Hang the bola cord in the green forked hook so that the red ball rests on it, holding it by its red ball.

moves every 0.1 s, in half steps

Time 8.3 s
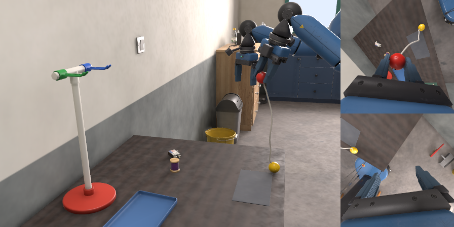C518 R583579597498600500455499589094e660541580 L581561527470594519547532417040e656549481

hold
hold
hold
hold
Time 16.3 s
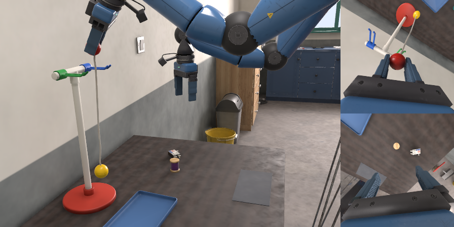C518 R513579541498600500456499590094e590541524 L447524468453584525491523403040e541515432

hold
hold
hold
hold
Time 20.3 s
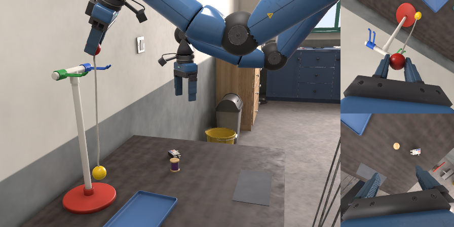C518 R513579541498600500456499590094e590541524 L447524468453584525491523403040e541515432

hold
hold
hold
hold
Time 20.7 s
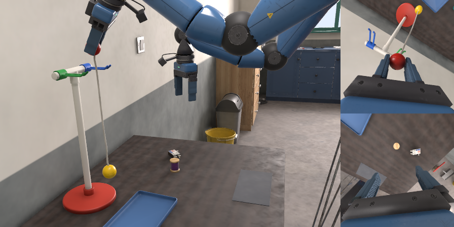C518 R513579541498600500456499590094e590541524 L447524468453584525491523403040e541515432

hold
hold
hold
hold
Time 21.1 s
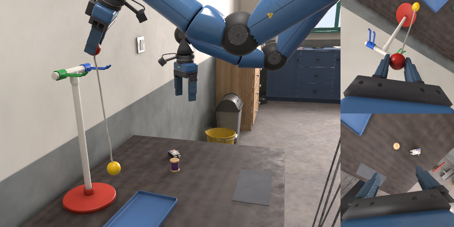C518 R513579541498600500456499590094e590541524 L447524468453584525491523403040e541515432

hold
hold
hold
hold
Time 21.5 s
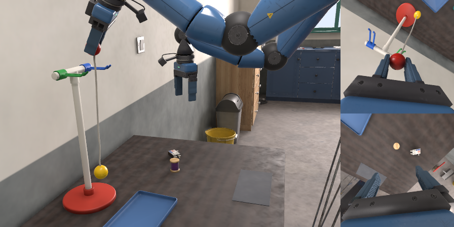C518 R513579541498600500456499590094e590541524 L447524468453584525491523403040e541515432

hold
hold
hold
hold
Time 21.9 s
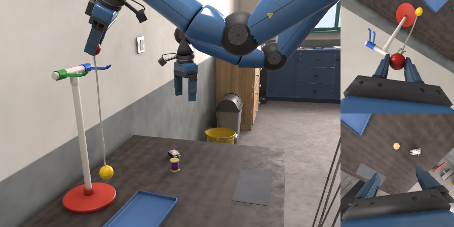C518 R513579541498600500456499590094e590541524 L447524468453584525491523403040e541515432

hold
hold
hold
hold
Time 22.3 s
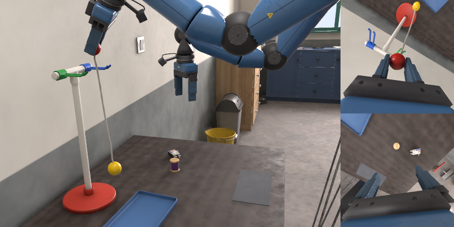C518 R513579541498600500456499590094e590541524 L447524468453584525491523403040e541515432

hold
hold
hold
L488508499
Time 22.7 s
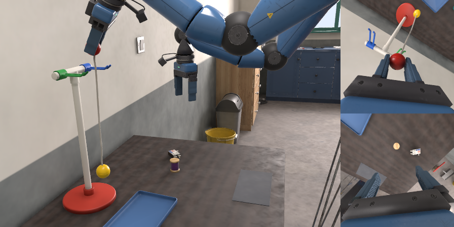C518 R513579541498600500456499590094e590541524 L447524468453584525491523403040e541515432

L477516498
L472520498
L473520500
L475520503500498500500
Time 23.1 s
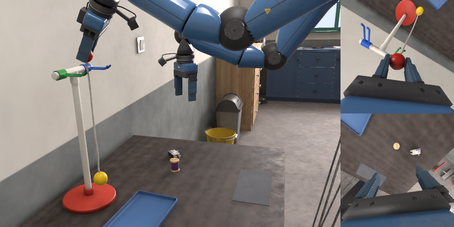C518 R513579541498600500456499590094e590541524 L441529468453585525491523403040e539512431

L477518507
L477514509500500500500
L479512508
L479510508
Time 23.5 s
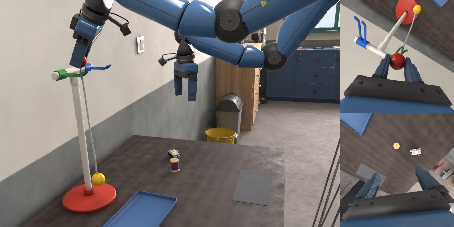C518 R513579541498600500456499590094e590541524 L435533469453585525491523403040e536507432

L477512509
L477512509
L479512508
L487510506
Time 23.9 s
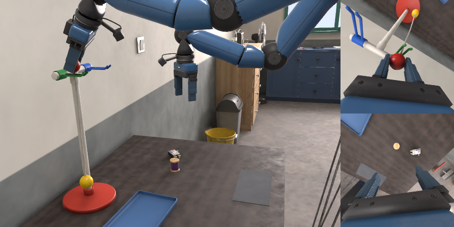C518 R513579541498600500456499590094e590541524 L430536471453585525491523403040e533501433

L496510502
hold
hold
hold
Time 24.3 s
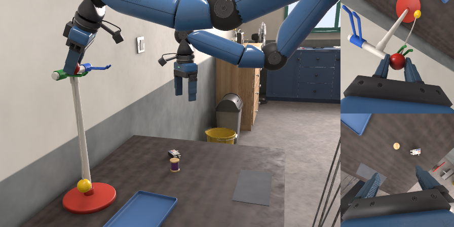C518 R513579541498600500456499590094e590541524 L430537471453585525491523403040e533501433

hold
hold
hold
hold
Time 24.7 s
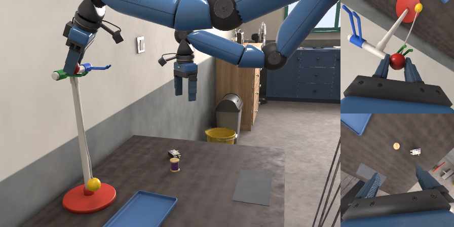C518 R513579541498600500456499590094e590541524 L430537471453585525491523403040e533501433

hold
hold
hold
hold
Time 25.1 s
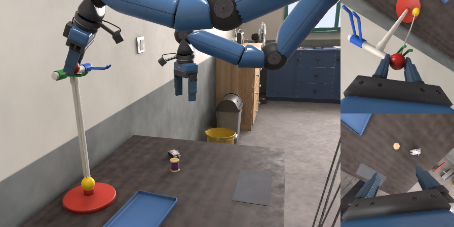C518 R513579541498600500456499590094e590541524 L430537471453585525491523403040e533501433

hold
hold
hold
hold
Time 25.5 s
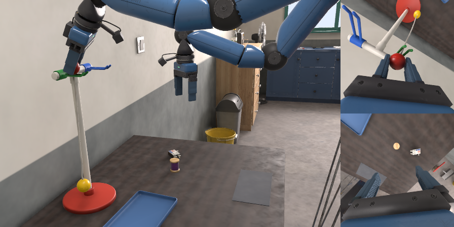C518 R513579541498600500456499590094e590541524 L430537471453585525491523403040e533501433

hold
hold
hold
hold
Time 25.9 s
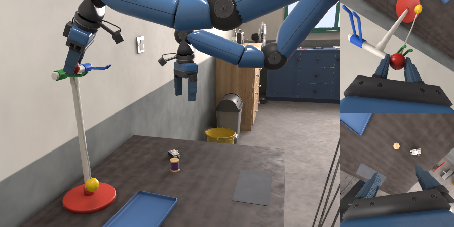C518 R513579541498600500456499590094e590541524 L430537471453585525491523403040e533501433

hold
hold
hold
hold
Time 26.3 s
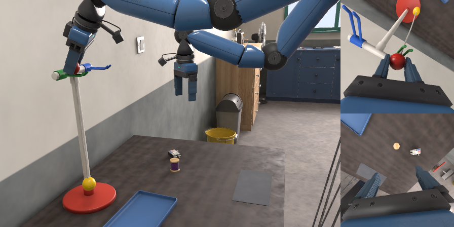C518 R513579541498600500456499590094e590541524 L430537471453585525491523403040e533501433

hold
hold
hold
hold
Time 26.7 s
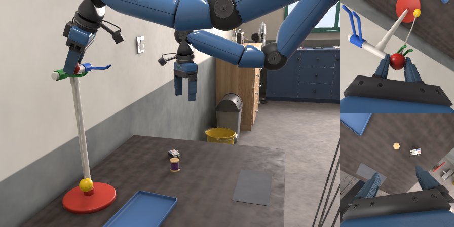C518 R513579541498600500456499590094e590541524 L430537471453585525491523403040e533501433

hold
hold
hold
hold
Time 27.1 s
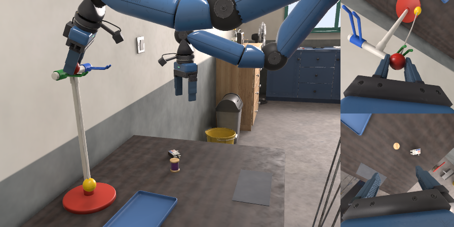C518 R513579541498600500456499590094e590541524 L430537471453585525491523403040e533501433

hold
hold
hold
hold
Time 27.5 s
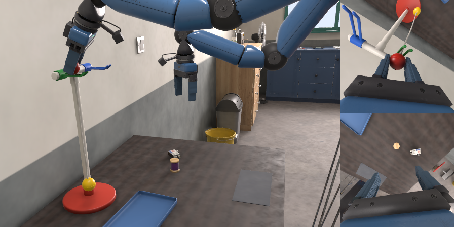C518 R513579541498600500456499590094e590541524 L430537471453585525491523403040e533501433

hold
hold
hold
hold
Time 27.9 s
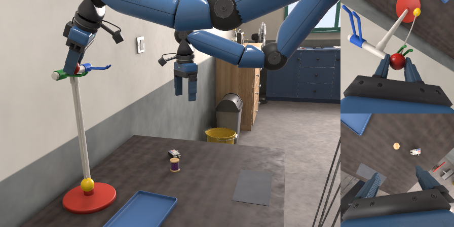C518 R513579541498600500456499590094e590541524 L430537471453585525491523403040e533501433

hold
hold
hold
hold
